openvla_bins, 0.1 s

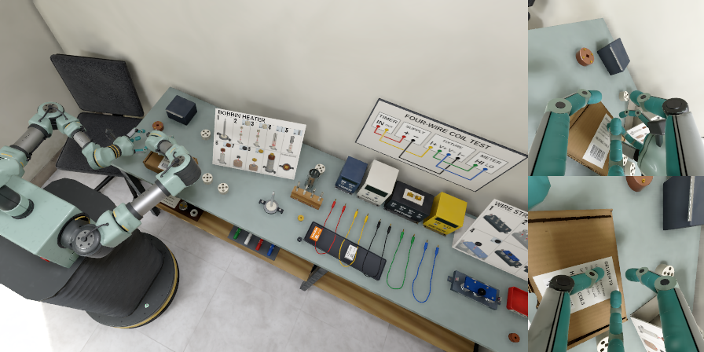R -438 -128 1553, -1 5 100, 89 -45 3, 35, tips 0 -28 148, 21 12 147, -21 12 147. L -559 -176 1485, 45 -45 77, 21 -79 -58, 48, tips 0 32 147, 28 -16 146, -27 -16 146. Base. Camera 1442, 5 -46 -89

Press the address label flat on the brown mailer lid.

123 136 124 131 122 116 61 128 128 128 128 128 128 128 128 128 128 128 128 128 128 128 86 128 128 128 128 128 128 128 128 128 128 128 128
